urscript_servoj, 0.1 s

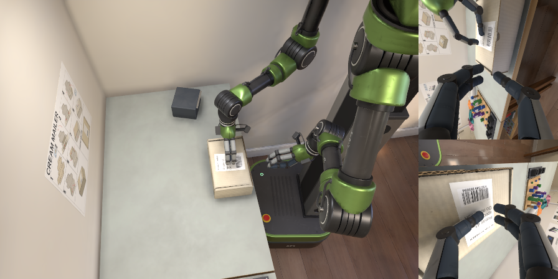R joints -39 2 89 2 -89 -57, 377 124 100, -7 68 -73, -8 73 68, 17, tips 0 -16 144, 12 18 147, -12 17 146. L joints -101 -47 122 -19 -82 111, 224 168 138, 86 9 -50, -50 -5 -87, 16, tips 0 17 145, 12 -16 147, -12 -16 146. Torso joints 778. Base. Camera 441 736 1180, 1 -55 -84, -100 0 -1
servoj([-0.6756, 0.0305, 1.5488, 0.0405, -1.5489, -0.9999]) # right
rq_move(221) # right
set_thumb([0.000, -0.016, 0.144]) # right
set_index([0.012, 0.018, 0.147]) # right
set_middle([-0.012, 0.017, 0.146]) # right
servoj([-1.7674, -0.8196, 2.1266, -0.3349, -1.4273, 1.9432]) # left
rq_move(222) # left
set_thumb([0.000, 0.017, 0.145]) # left
set_index([0.012, -0.016, 0.147]) # left
set_middle([-0.012, -0.016, 0.146]) # left
set_torso([0.778])
set_base([0.000, 0.000, 0.0000])

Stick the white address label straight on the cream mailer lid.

servoj([-0.6805, 0.0237, 1.5761, 0.0437, -1.5711, -0.9959]) # right
rq_move(201) # right
set_thumb([0.000, -0.026, 0.147]) # right
set_middle([-0.012, 0.018, 0.146]) # right
servoj([-1.7698, -0.8195, 2.1263, -0.3355, -1.4294, 1.9468]) # left
set_thumb([0.000, 0.018, 0.145]) # left
